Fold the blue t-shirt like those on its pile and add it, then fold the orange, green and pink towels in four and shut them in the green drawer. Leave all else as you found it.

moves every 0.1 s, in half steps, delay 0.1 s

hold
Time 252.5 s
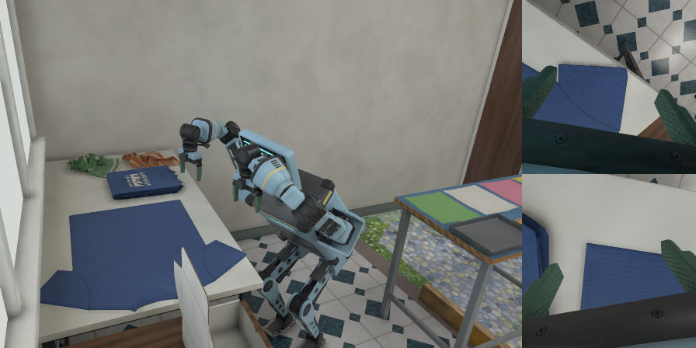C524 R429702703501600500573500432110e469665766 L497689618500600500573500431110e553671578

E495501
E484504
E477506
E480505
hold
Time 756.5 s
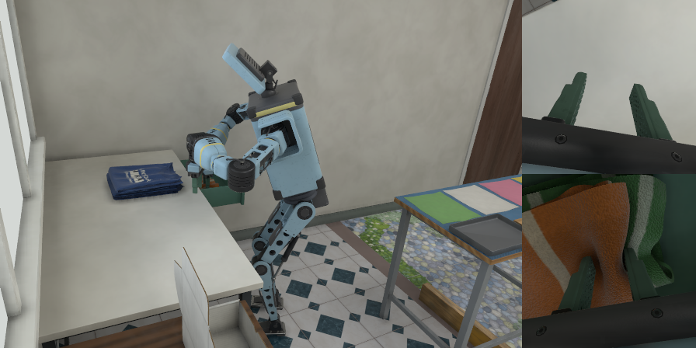C524 R436764803503600494543493410033e474665856 L443693654500600500483500401049e491646594

R500494500494500498500
hold
hold
hold
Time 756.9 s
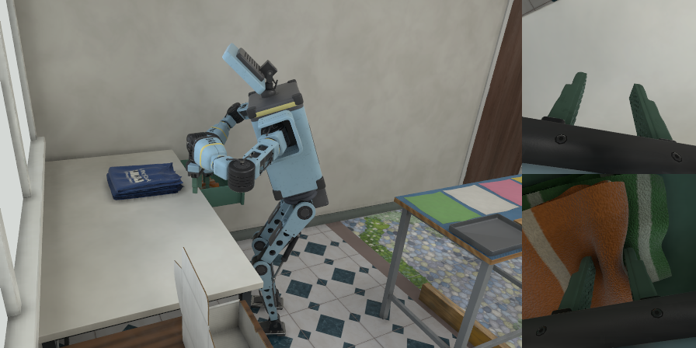C524 R436763803504599490543489410033e475664857 L443693654500600500483500401049e491646594

hold
R500500500500500500497
R500502500502500500500
R500502502504500502493
R500502504506500502500
R498502506506500502494
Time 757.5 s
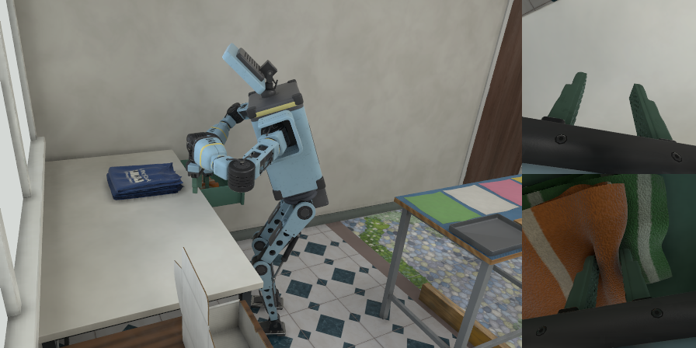C524 R436763803504600492543491410025e474664857 L443693654500600500483500401049e491646594

R496502506508500504500
R496502506510500504494
R498500504508500504500
R498500504506500502500
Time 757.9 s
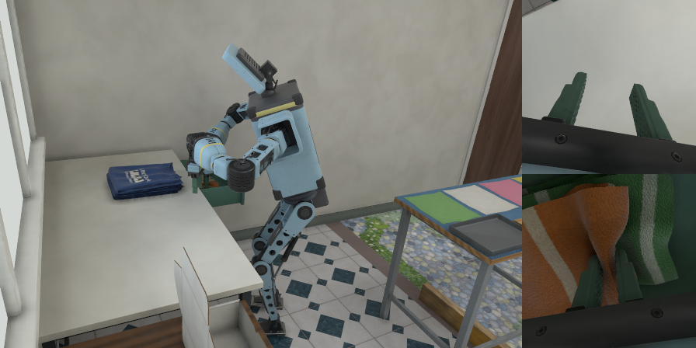C524 R436764804501600498543497410016e474664857 L443693654500600500483500401049e491646594

hold
hold
hold
R500502500500500502492
R500502500500500502492
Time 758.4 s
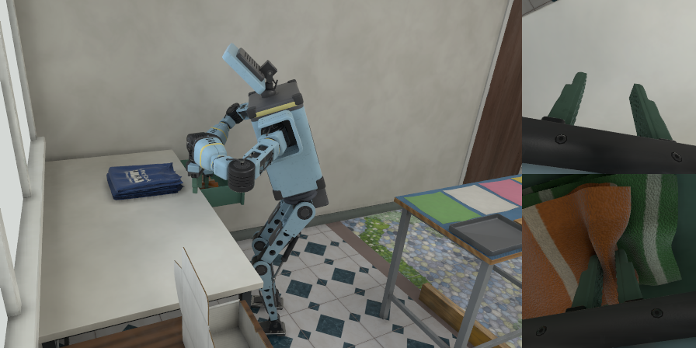C524 R435764805500600500543500410015e473665856 L443693654500600500483500401049e491646594

R500500500500500500496
R500500500
R500500500502500500493
R500502500
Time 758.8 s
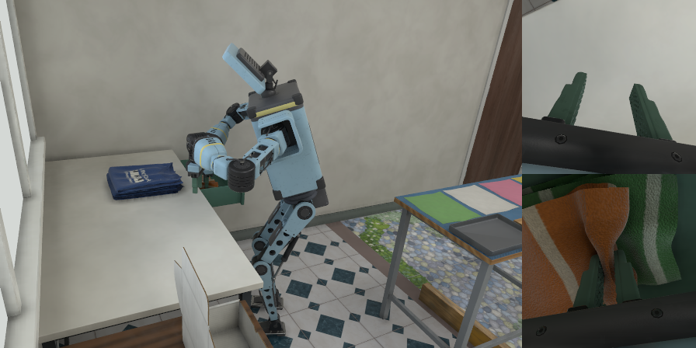C524 R435764805500600500543500410013e474665856 L443693654500600500483500401049e491646594

R500502500500500500500
hold
hold
hold
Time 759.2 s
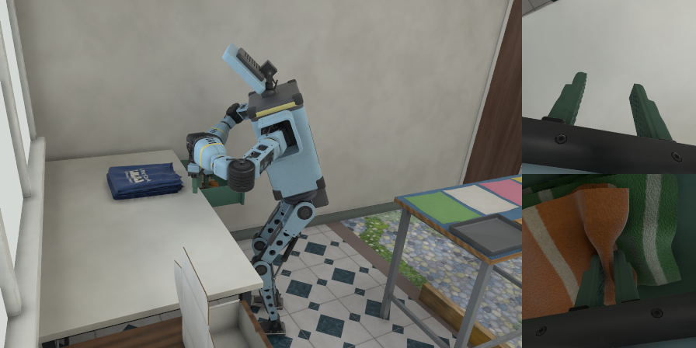C524 R435764805500600500543500410012e474665856 L443693654500600500483500401049e491646594

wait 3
R498492502502500502500
R498482506504500502500e496486504
R496470510506500502500
R494464514508500502500
R492462518508500504500
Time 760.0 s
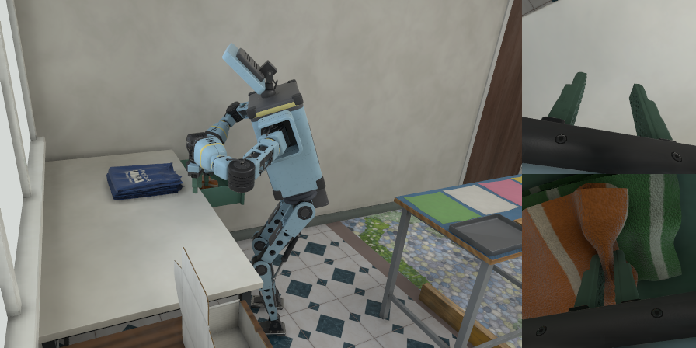C524 R435760806499600502543502410012e473662857 L443693654500600500483500401049e491647594

R492462520506500504500
R492462520506500502500
R492464522506500502500
R490466524506500502500
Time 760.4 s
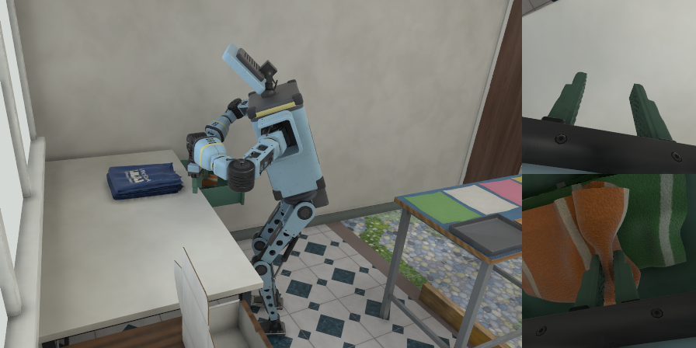C524 R433752810497600506543507410012e475658860 L443693654500600500483500401049e491647594

R488468526506500502500
R488468528506500502500
R488468528506500502500
R488470528506500502500
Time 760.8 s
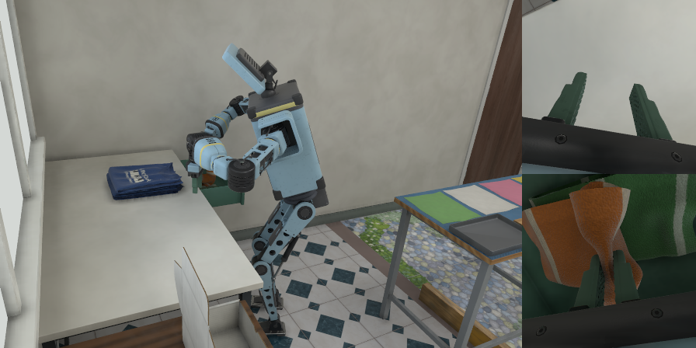C524 R431745815496599510543511410012e477654863 L443693654500600500483500401049e491647594

R488470528506500504500
R488470530e510478510
R486470530504500502500
R486472532
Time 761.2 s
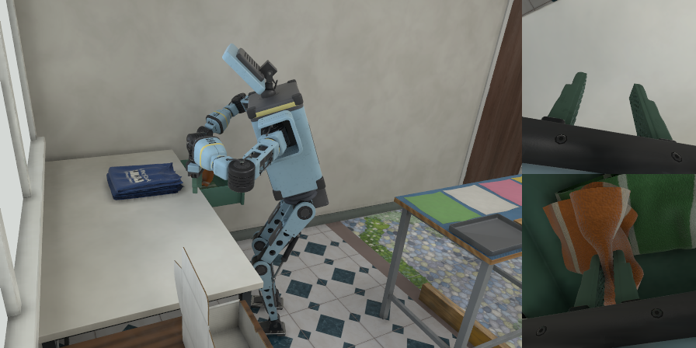C524 R428738821494599512543514411012e480650866 L443693654500600500483500401049e491646594

R488474532504502500500
R488474530504500502500
R486474530
R486474532504500502500
